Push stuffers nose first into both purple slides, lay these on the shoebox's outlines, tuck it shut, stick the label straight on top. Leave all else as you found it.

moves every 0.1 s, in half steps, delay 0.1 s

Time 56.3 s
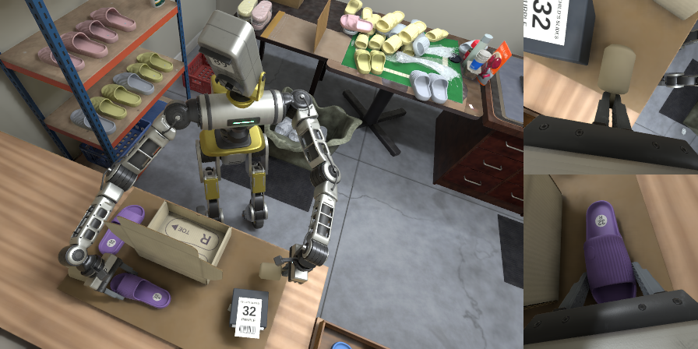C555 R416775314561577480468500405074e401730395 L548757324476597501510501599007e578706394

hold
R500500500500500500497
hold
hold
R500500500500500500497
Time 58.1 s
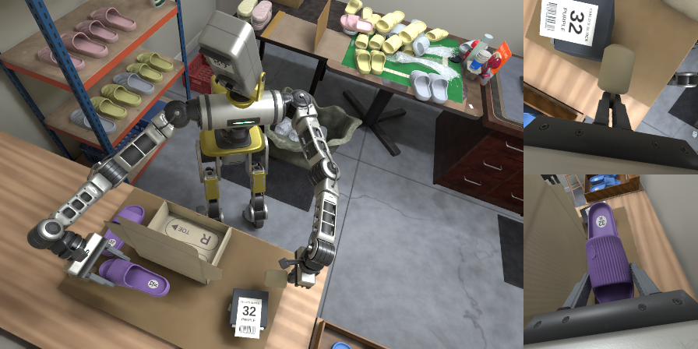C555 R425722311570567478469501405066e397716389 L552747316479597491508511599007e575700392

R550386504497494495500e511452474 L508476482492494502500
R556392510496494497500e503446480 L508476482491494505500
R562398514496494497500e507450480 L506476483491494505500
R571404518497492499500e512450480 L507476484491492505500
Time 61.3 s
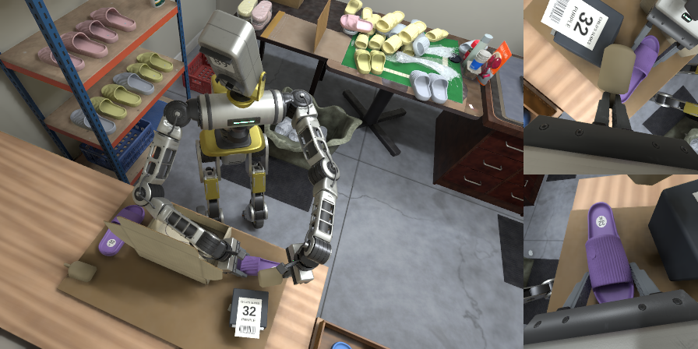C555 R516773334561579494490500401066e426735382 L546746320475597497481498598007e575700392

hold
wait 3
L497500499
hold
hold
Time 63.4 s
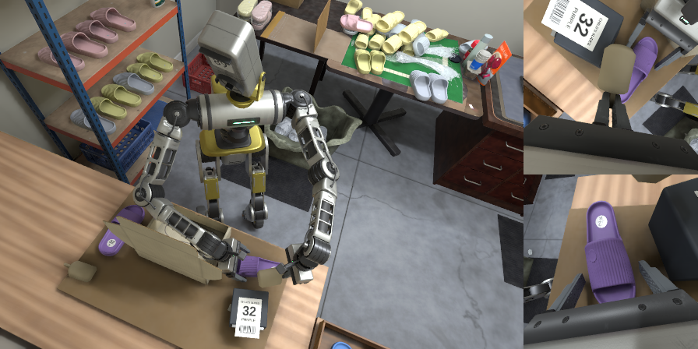C555 R516774334560580494490500401106e426735382 L546746320475597497481498598007e575700392

hold
hold
R500498500
R494488501498500492500
R486474503
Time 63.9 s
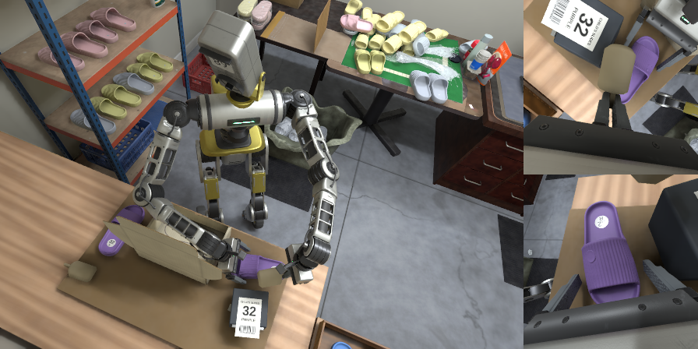C555 R516773334561579494490500401110e426735382 L546746320475597497481498598007e575700392

R474450510 L501500502499500498500
R461426517501500502500 L506500503497498499500
R439422527503500505500 L514502508
R421432539503500510500 L518502513496498502500
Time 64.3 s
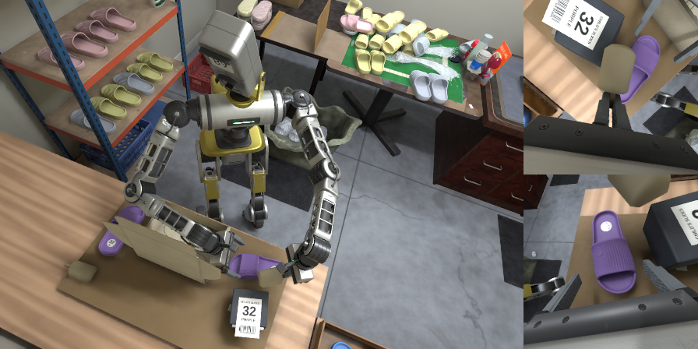C555 R509761337562578493490500401110e419732383 L547746320475597496480499598007e576701392

R408442548503500514500 L523500517496498502500
R399450553503500514500 L528502519496496500500
R394454552506498515500 L531502519496496500500
R390456549506498515460 L532502521496496500500
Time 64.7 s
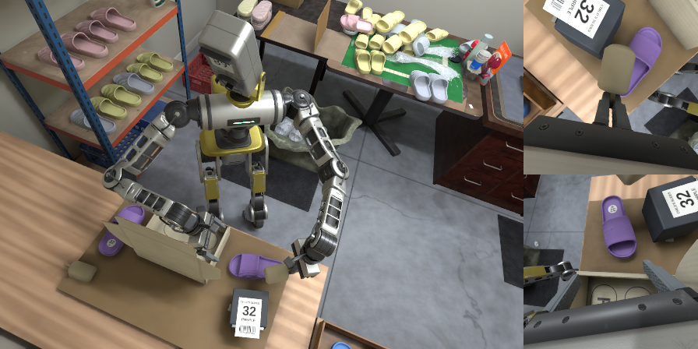C555 R488749347555584494489500401110e403724388 L552746324475597492477502597007e585704396

R388460546504500516460 L534504525496496500500
R386462542505500518460 L537504525494494501500
R383464537505500518460 L538504527494494501500
R380468532504500516462 L540504528494496501500
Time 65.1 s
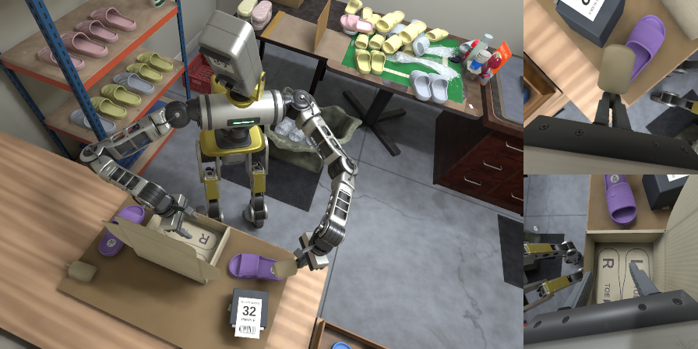C555 R464740356544590497489502401049e386710400 L560747329475596487474506596007e596707402

R378472526504500516500 L541504530494494501500
R376474520502500517500 L544502530492494502500
R374480512502502517500e480410575 L547504531492494502500
R373486506502504517500e492430564 L546506534492494502500
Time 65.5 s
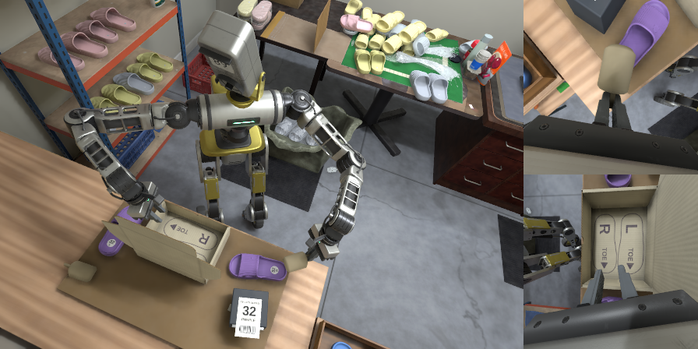C555 R437734362533594498488502401026e376689417 L569747336475595480470512595007e606710412

R373492497502504517500e497450549 L546506534493494499500
R373500490502504517500e501464531 L547504536493492499500
R375508480502504517500e502480512 L549504535492492502500
R377516472502504517500 L549504535492492502500
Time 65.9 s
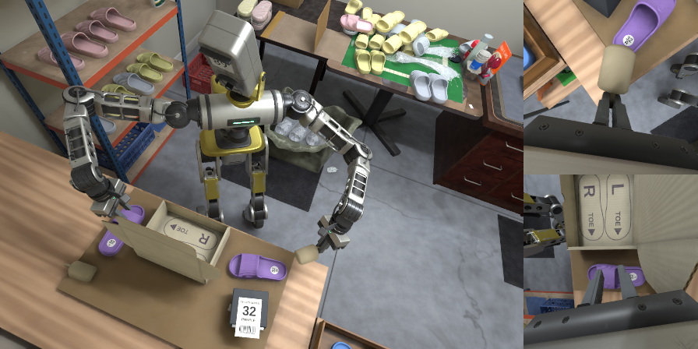C555 R410732360521598499485502401026e375677429 L580748343476593473464517592007e615711423

R381526463501506515500 L549504535492494502500
R386538455501506515500 L546502534492494502500
R398550447502506517500 L545502532492492502500
R407560439501506515500 L544502530492492502500
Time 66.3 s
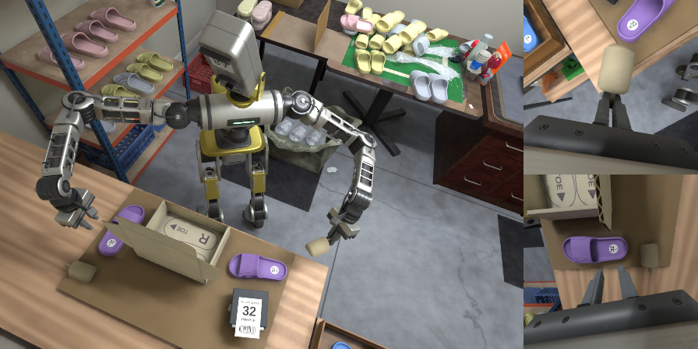C555 R384739352511599500481502402026e375679425 L590749351476591466459523589007e622711437

R418572433501508515500 L543504529494494501500
R427580430500508516500 L540502526495494503500
R444582431499506514500 L536502524495494503500
R459580434500506512500 L534502520496494502500
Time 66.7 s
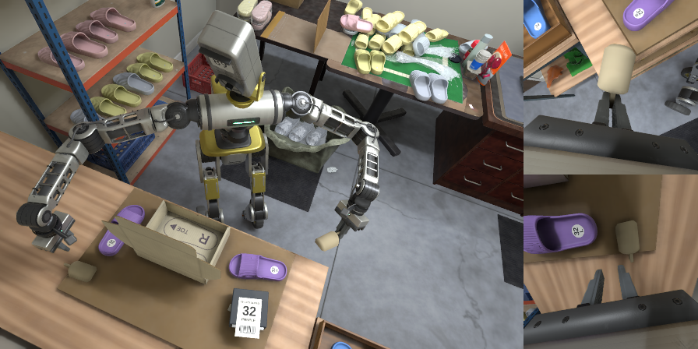C555 R367754338501600501475501403026e378698411 L599749357476589460454526585007e626709448

R474564448500504509500 L525502516498496501500
R486546462499502507500 L516500509498498501500
R495524478498502505500 L507500505
hold
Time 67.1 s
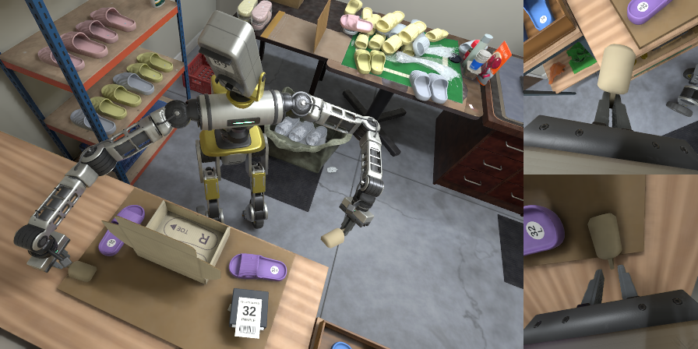C555 R361766329496600501473500404026e388709397 L604750360477588458452527583007e628707454

R501502497
L500500500
hold
hold
R503512501501500502500
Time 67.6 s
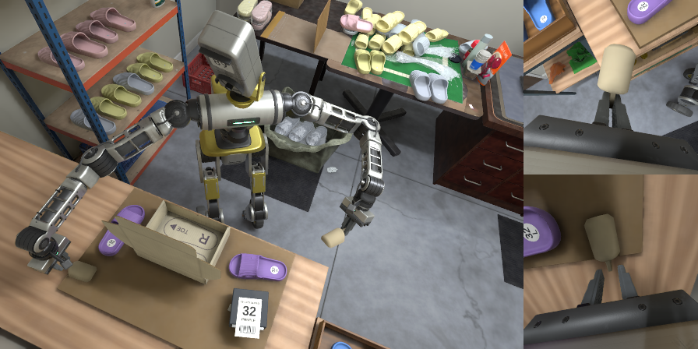C555 R361766328495600501472499404026e389709396 L604750360477588458452527583007e628707455

R503526501502500504500
R503538501502500504500
R501542502502500504500
R501534502
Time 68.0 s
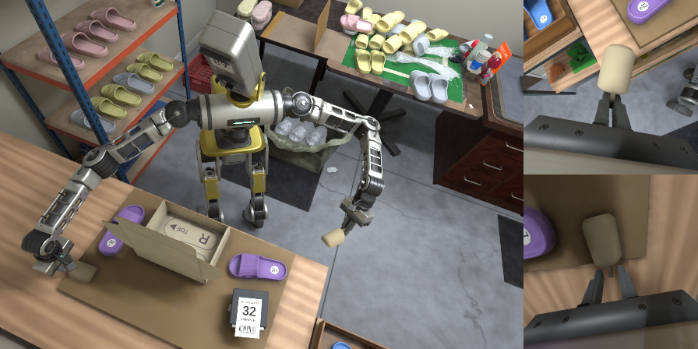C555 R362772329492600502472500404026e390711395 L604750360477588458452527583007e628707455

R500520500
R500510500
hold
hold
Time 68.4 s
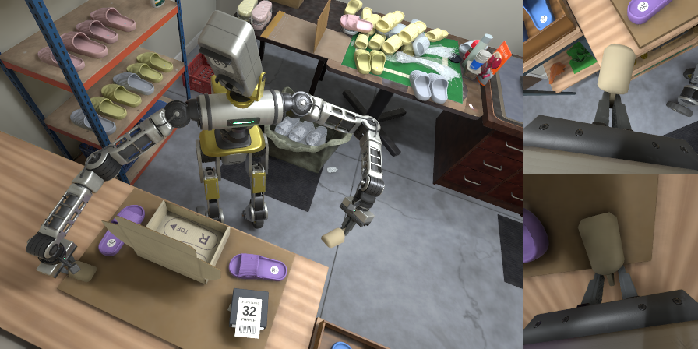C555 R362776329492600502472500404026e391713395 L604750360477588458452527583007e628707455

R500498500500500500474
hold
hold
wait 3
R500492500
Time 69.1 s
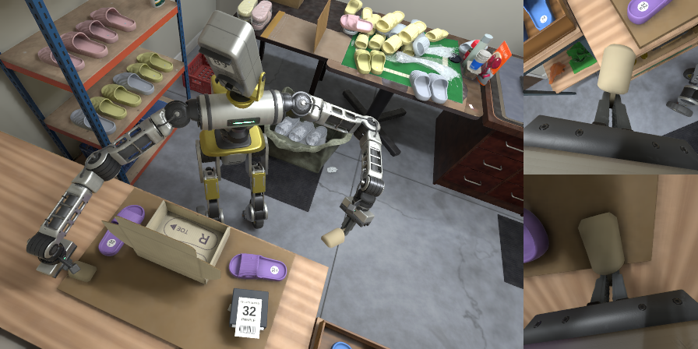C555 R362776329492600502472500404007e391713395 L604750360477588458452527583007e628707455

R502484499
R504476500500498500500
R507472501500496500500
R507474501500496500500
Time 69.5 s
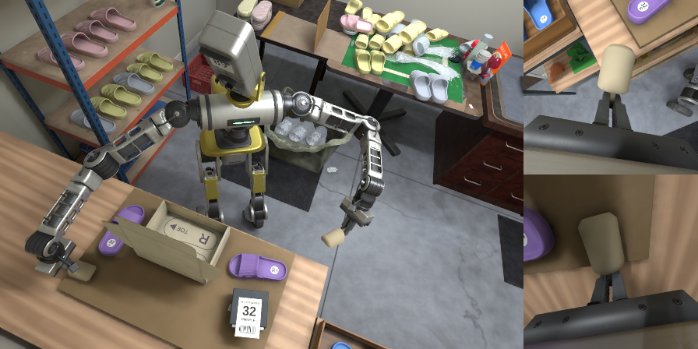C555 R363772329492600502473500404007e390712395 L604750360477588458452527583007e628707455

R507480501502496499500e494486506
R504490500
hold
L498500501
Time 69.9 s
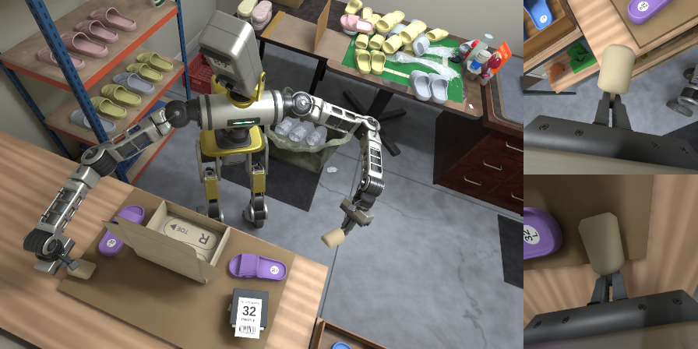C555 R364769329492600503476501403007e388710396 L604750360477588458452527583007e628707455

hold
B500500499
B500500493
B499500481
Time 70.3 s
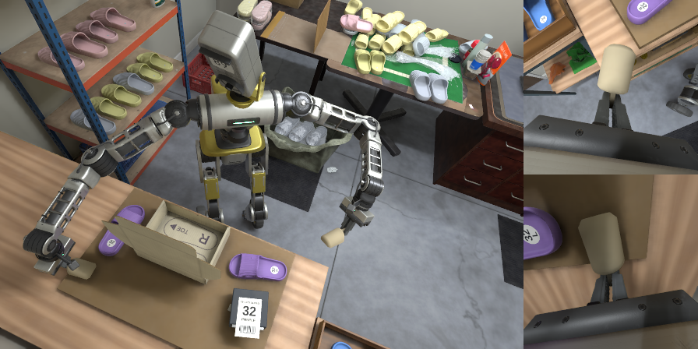C555 R363769329492600503475501403007e388710396 L603750360477588458452527584007e628707454

R498500501 L499500498 B498500466
B497500453
R496500502 B497500443
B496500435
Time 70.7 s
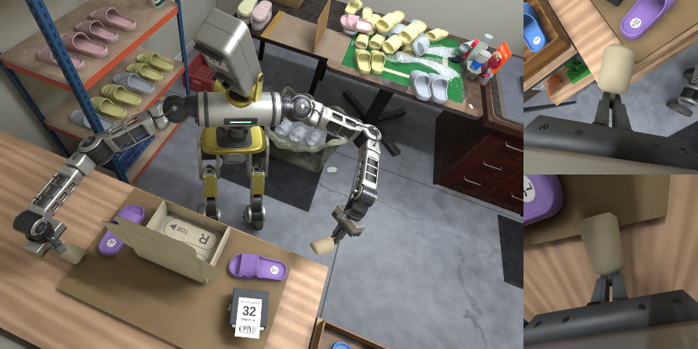C555 R349769346492600504465501407007e383710408 L591750350472588461462527588007e626707443

R499500503 L497500499 B496500429
B496500426
B496501427
B496501430
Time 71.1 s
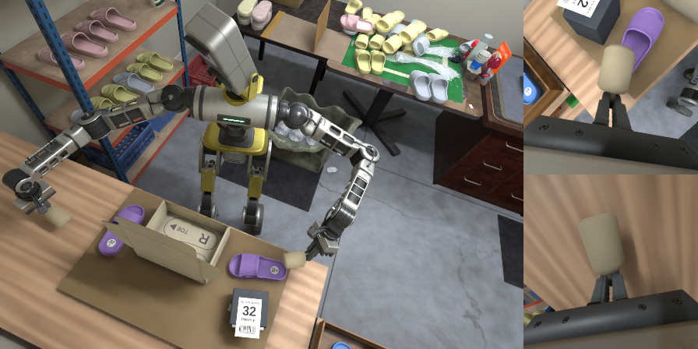C555 R327769383493600505445501416007e373710435 L564750334464588468482527595007e619707418

B496500435
B497500442
B497500453
R501500497 L502500499 B498500465
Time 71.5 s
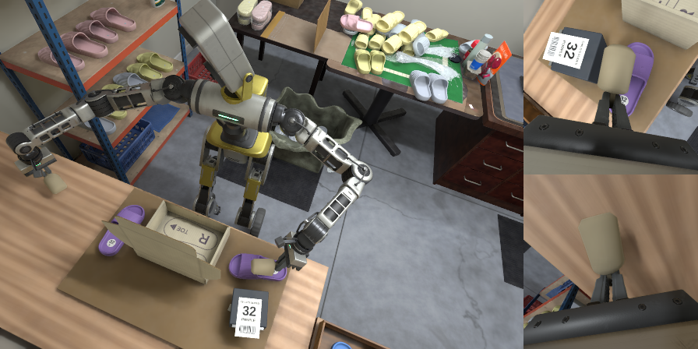C555 R315769419495600506430501428007e370710462 L538750326459588475500527596007e608707397

L504500500 B499500479
R501500497 B500500492
R503498496 L503500501
R501498497
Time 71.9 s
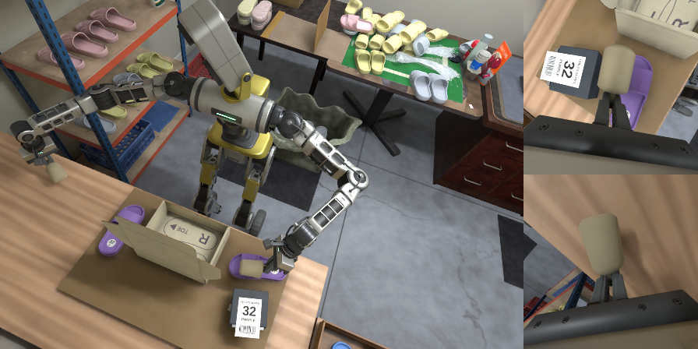C555 R313769429495600507427501432007e370710472 L531750324458588477505527596007e603707390

hold
hold
hold
R507498487500492500500 L503502501
R516498471499484498500 L506502499502500499500
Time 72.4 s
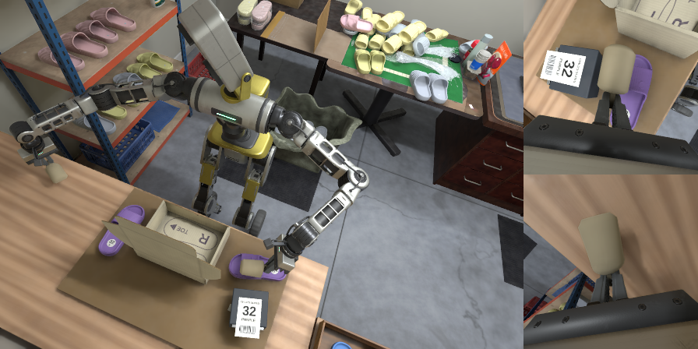C555 R313769428495600507427501432007e370710471 L531750324458588477505527596007e603707390

R528496448499472498500 L511506499504498500500
R538492431496460497500 L514508501506498499500
R549492418496452497500 L520508503506498499500
R553492414496450497500 L521508505507500496500
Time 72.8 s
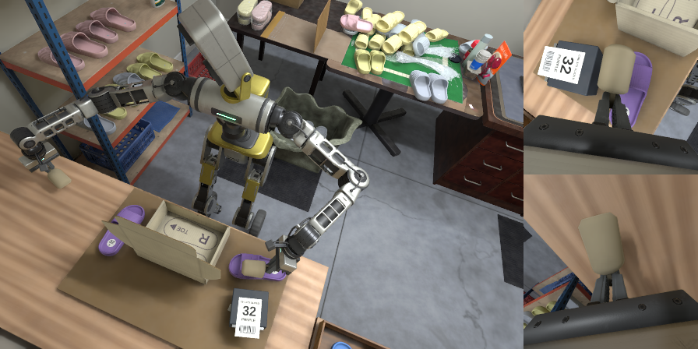C555 R318768418495600504442501418007e371711468 L533751324458588479505525597007e603706390

R554492411496448497500 L522510506507500496500
R555492413497448499500 L522510506507498496500
R557492414497448499500 L523510508507498496500
R559490413497448499500 L523510508507498496500
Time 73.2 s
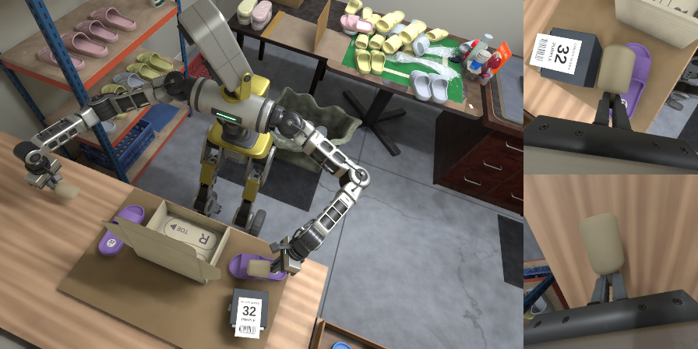C555 R330766399495600500478499403007e373713459 L538753325460590484504520598007e604706391

R557492414497448499500 L522510506509500495500
R557492414498450501500 L522510506509500495500
R560492414498450501500 L520512507506500494500
R561492416498448501500 L520512507506500494500
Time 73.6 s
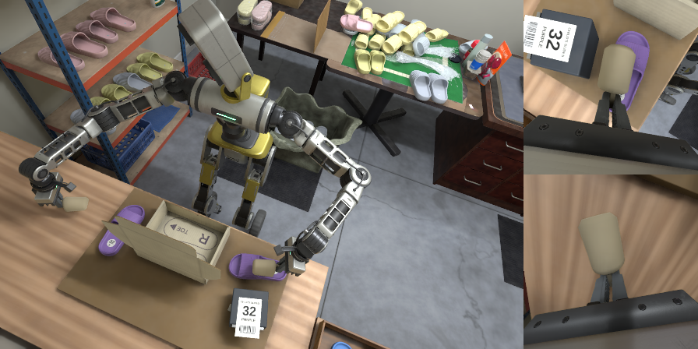C555 R343764380496600497517497401007e377713446 L543755327463592489504514599007e605705392

R562494418497448504500 L520512507508500493500
R566496420497448504500 L517514506508502493500
R569498423499448503500e536482441 L516516505506502494500
R571500426499448503500e540482444 L515516506506502494500
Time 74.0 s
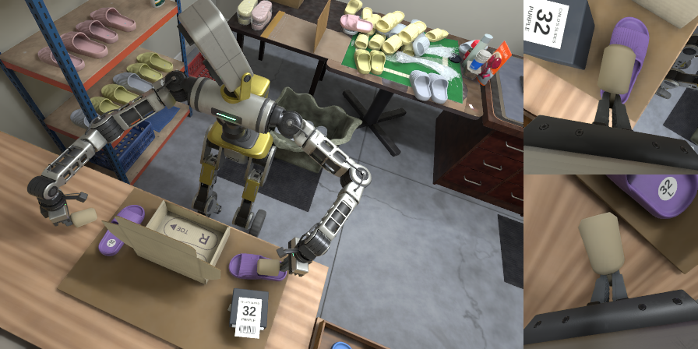C555 R357763362496600494554497416007e384712433 L547758329468594494505508600007e605705392

R575500433499448503500 L515518506506502494500
R580506442499450503500 L513518507506504494500
R580508451499452503500 L511520508506506494500
R576512460499456503500 L510518506504504495500
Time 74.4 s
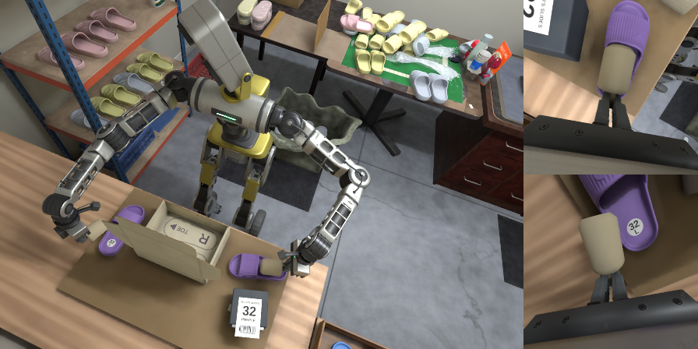C555 R373763347497600492582498443007e393710421 L550762330472596499508503600007e604706391

R561510473501468502500 L507514505503504496500
R542508486501478502500 L504510503504502498500
R519504494 L501506502
L500502500500500500500
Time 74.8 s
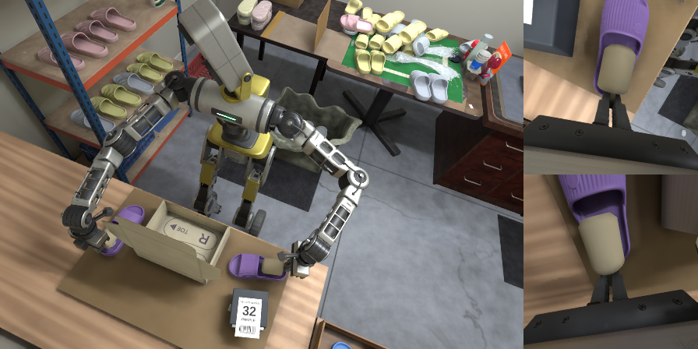C555 R387765341497600492594500465007e399711417 L552765331474597503511500599007e604707391

R500500500
hold
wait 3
L503500501
hold
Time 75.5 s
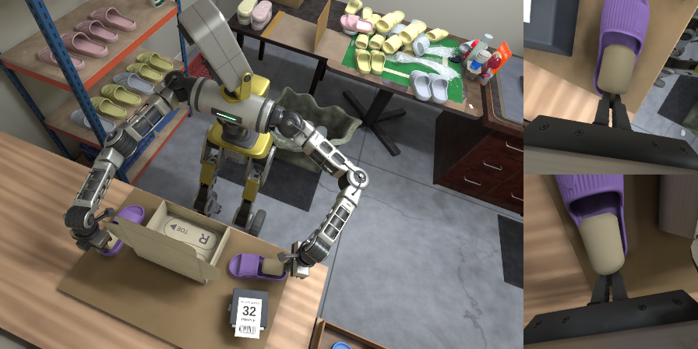C555 R388765341497600492594500466007e400711417 L552765331474597503511500599007e603707391

hold
hold
R502506508 L491506500500502500500
R503510519 L480512502
R505518534500502500500 L467518502500502500500
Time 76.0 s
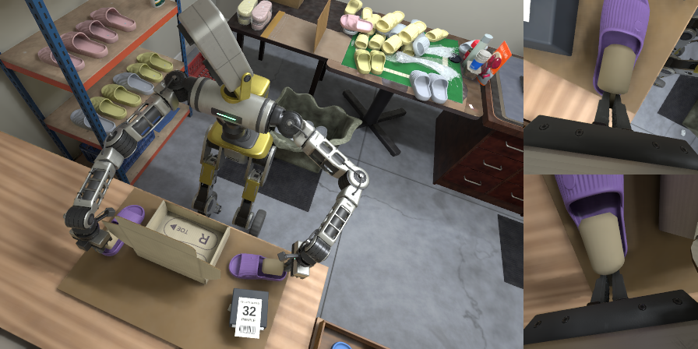C555 R388766341497600492594500466007e399712418 L551766331474597503511500599007e603707391

R508520544 L456520504500502500500
R512518546 L453516505
R514512547 L453510505
R514508542 L459506504
